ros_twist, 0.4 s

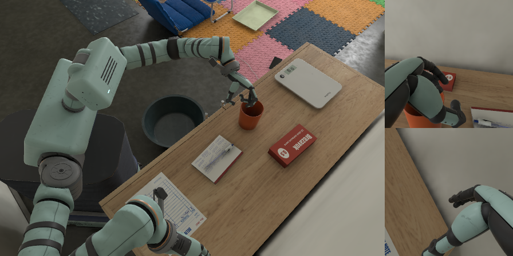R 553 -398 934, 0 0 -100, 93 -37 0, 81, tips 13 -10 103, 18 89 104, 3 90 105. L 692 29 934, -11 -76 -64, -96 24 -12, 20, tips 13 -16 90, 14 -60 91, 5 -37 62. Camera 567 -484 1626, -3 53 -85, 100 5 0

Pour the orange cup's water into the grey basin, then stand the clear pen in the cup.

right_twist: {linear: {x: 0.000, y: 0.000, z: 0.000}, angular: {x: 0.00, y: 0.00, z: 0.00}}
right_gripper: {position: 0.081}
right_thumb: {thumb_x: 0.000, thumb_y: 0.000, thumb_z: 0.000}
right_index: {index_x: 0.000, index_y: 0.000, index_z: 0.000}
right_middle: {middle_x: 0.000, middle_y: 0.000, middle_z: 0.000}
left_twist: {linear: {x: -0.041, y: -0.145, z: -0.052}, angular: {x: 0.61, y: -0.16, z: -0.47}}
left_gripper: {position: 0.018}
left_thumb: {thumb_x: 0.000, thumb_y: -0.011, thumb_z: 0.001}
left_index: {index_x: 0.000, index_y: 0.004, index_z: 0.001}
left_middle: {middle_x: 0.000, middle_y: 0.000, middle_z: 0.000}
